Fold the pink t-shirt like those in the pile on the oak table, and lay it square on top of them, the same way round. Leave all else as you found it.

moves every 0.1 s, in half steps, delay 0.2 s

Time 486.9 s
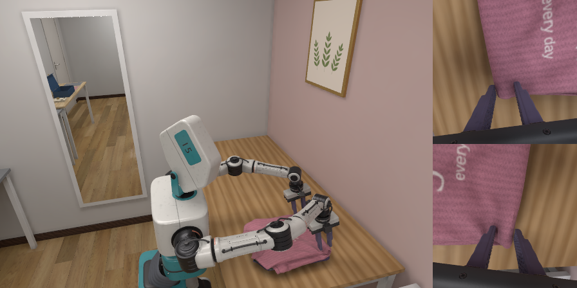C524 R616738486521598504596478520036e547667433 L604738544521598505404521480037e518670561

R506488501 L504486503500500498500
R504486501502500498500 L504484501
R504482501 L506484501500500498500
R506482501500500498503 L504484501
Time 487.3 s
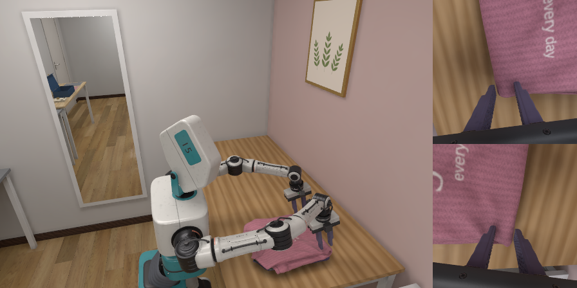C524 R617736486522597504595477520036e546666433 L605736544522597505405523480040e518669561

R504480501 L504480501500500498500e496484499
R502478500500500498500 L504476501500500498504
R502474500 L502474500501500496500
R502474500500500498504 L500474500
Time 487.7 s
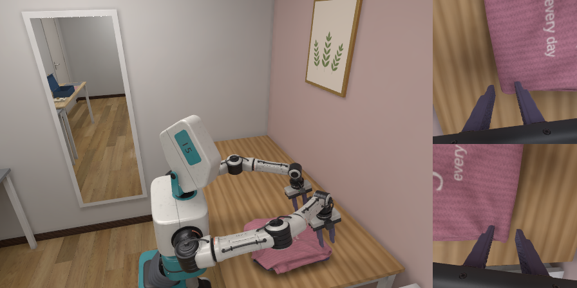C524 R618732486523597505595476520042e546664433 L606732544524597505405524480044e518667561

R500470502 L500472502
R498470500 L500468500500500500504
R494468497500498502500 L494466499500500502500
R487464494499498504503 L486464500499500504500
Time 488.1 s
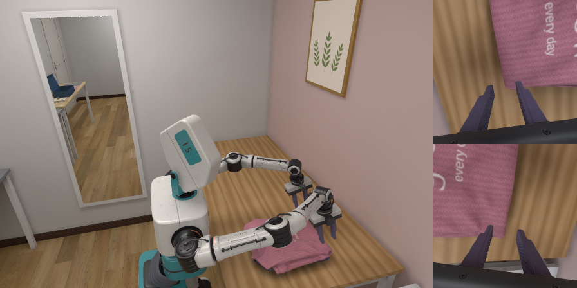C524 R618726487525597505595475520046e546661433 L606726544525597505405526480048e517664561

R480462489499500506500 L476462500499500506500
R472462485499500506500 L470460499499500506504
R466458484499500506500 L462458500499500506500
R460456482499500506504e490466472 L455458501499500508500e481464529
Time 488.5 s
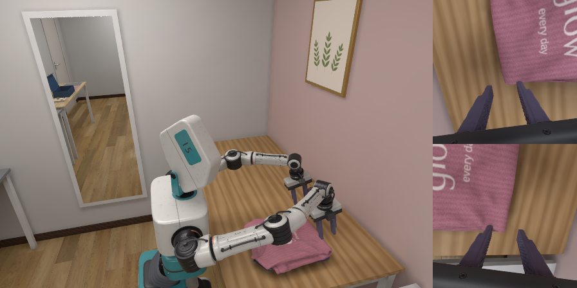C524 R615718485522598505595478520049e545657430 L603718544522597504405523480052e516659563

R455456479499500506500 L449456502499498508500
R451456476499498508500 L443456501499498506504
R447456475499498508500 L439456500499500506500
R443454475499500506503 L437454500499500508500
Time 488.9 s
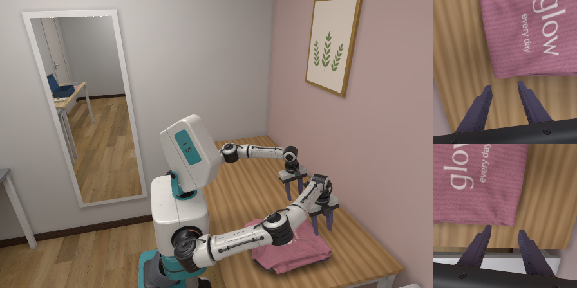C524 R606708481518598504596482521053e543650422 L592708544518598504404518479056e511652571

R444456473499500506500 L435454500
R444456473499500506500e480472462 L435456500497500506500e466470533
R444458473499500506500e479472466 L437460502497500506500
R444460473497500506503e479476466 L437460500499500506504
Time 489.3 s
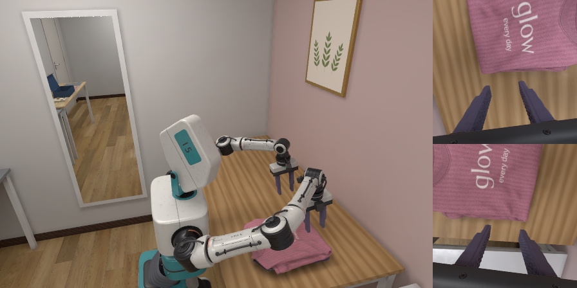C524 R594699475514599504597486522056e539645413 L579698544515599503403515479056e504645579

R447462475499500506500 L441462499499500506500
R451464478499498506500 L443464499499500506500
R455468479 L447466500499500506500
R460470482499500504500 L455472501
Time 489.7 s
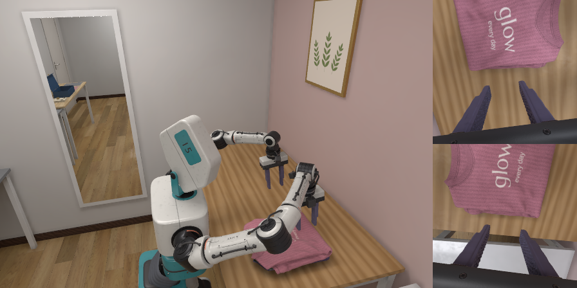C524 R582690469511599503597489522059e535640405 L565690544511599502403512479060e497641585

R476482488 L474482500
hold
R500502500
L500502500
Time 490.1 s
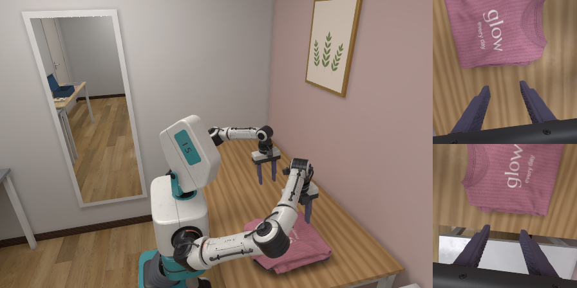C524 R575684466509600503597491522059e533639402 L558684544510599502403510479060e494639587

R498504500 L498504502
R497520491498500502500 L493522505500498502500
R495540483497500504503e499512480 L488542510499498504503
R493556479499500504500e498518471 L486556514499500504500
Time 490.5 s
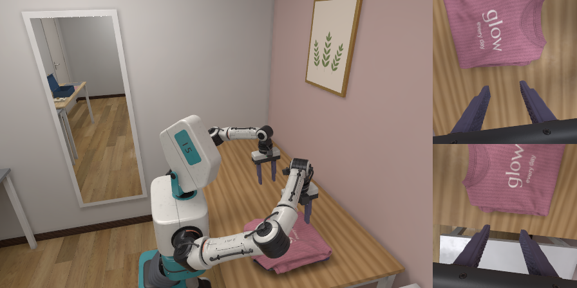C524 R575685466509600503597491522059e533640401 L557685544509600502403509479060e494640588

R492562476499500504500 L482562513499500504500
R490568474499500504500 L481568515499500504500e490524527
R490572474499500504500 L481574515499500506504e490526527
R490576476499500506500 L482576513497500506500e494532525
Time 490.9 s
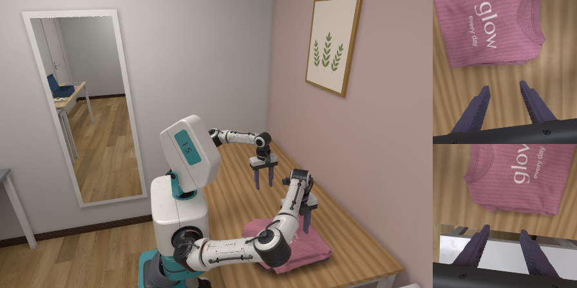C524 R573698461506600501597494522062e533645395 L554698547506600502403506478063e492645594

R491580478497500506503 L484580514497500506500e496536524
R495580483497500506500 L486580512499500506500e499534518
R496578485499500506500 L489578508499500506500e504532511
R498576489 L493576505499498504500
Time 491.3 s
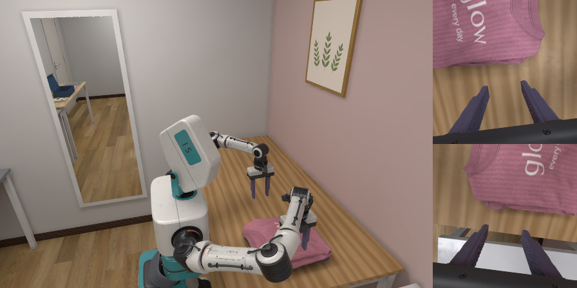C524 R571715456502600500597498522065e534652390 L550715550502600500402502478064e492653599

R499574494500500502500 L497574504
R500568498 L500568502
R500564498 L500564502
R500556498e504514501 L500556502
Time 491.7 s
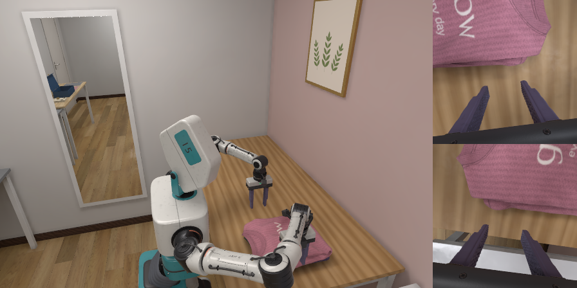C524 R571731454499600499597501522065e535659389 L549732551500600500403500477064e493660600

R500550498 L500550500e504516501
R500542500 L500544500e504510499
R500536500 L500536500e504516501
R500520500 L500520500e502508500
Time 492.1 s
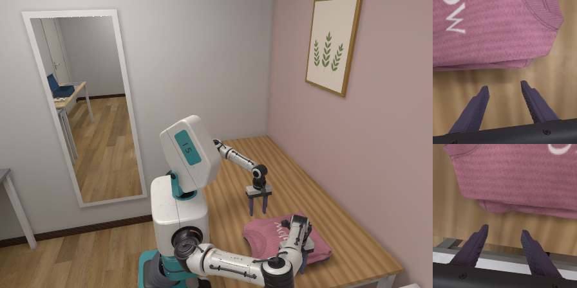C524 R571743453499600499597501522065e536663389 L549744552500600500403500477064e494664601

R500506500 Le500500500
hold
R500500500
hold
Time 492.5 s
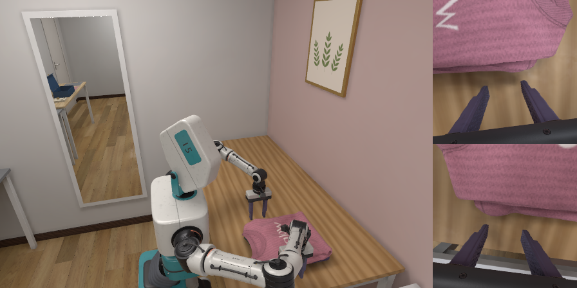C524 R571747453499600499597501522065e537664389 L549747552500600500403500477064e494665601

R500502502 L500498498
R500506502 L500496498
R500508502 L500494498
R500508502 L501494496
R499508504 L501492496500502500500
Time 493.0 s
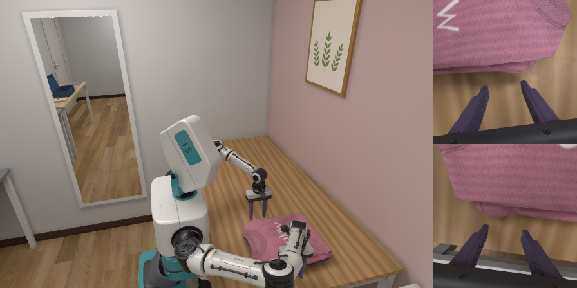C524 R571748454500600500597501522065e537664389 L549747551500600500403500477064e494665600

R499508506 L501492496
R499508506 L501494496
R499506506 L503496494
R499506506 L503494494
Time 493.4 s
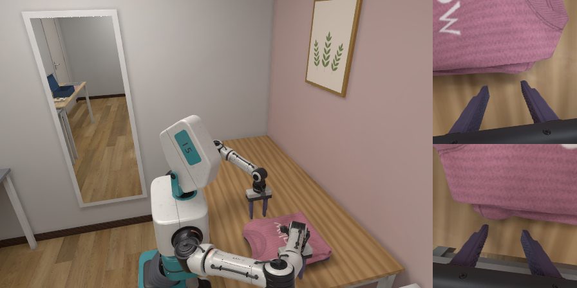C524 R571750455500600499597501522065e538665390 L549745550500600500402500478064e495664600

R499504508 L501494494
R498502510500500498500 L501498494
R498500510 L501500492
R498500510 L503500492
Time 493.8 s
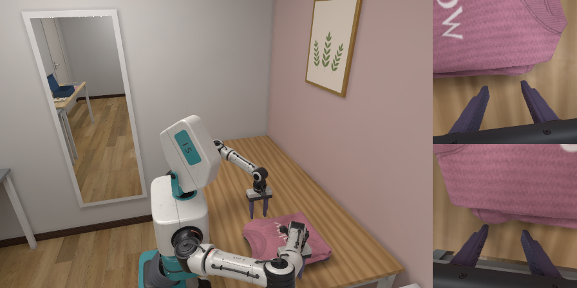C524 R570751457500600500597500522065e538665391 L549744549500600500402500478064e495664599

R498498512 L504500490
R496496514 L502500490
R496494515 L502500490
R497494518 L502500490
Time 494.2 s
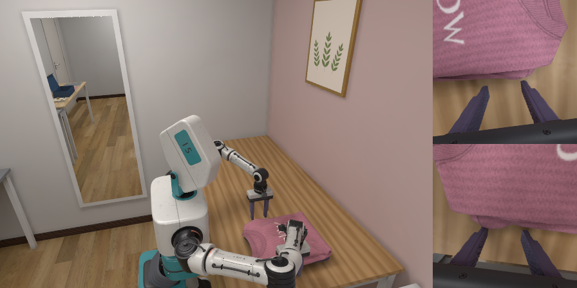C524 R570751459500600500598500522065e539665393 L550744547500600500402500478064e497664598

R497492516 L504500490
R496492514 L504500490
R498492512 L502500490
R498492510 L502500490
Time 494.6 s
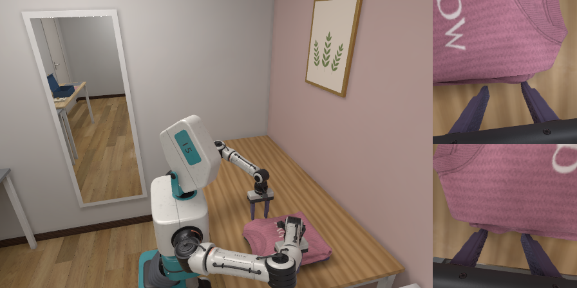C524 R569749463500600500598500522065e540664395 L550744545500600500402500478064e498664597

R499490508 L501498492
R497488508 L501498494
R499488506 L501500494
R499490506 L501500492
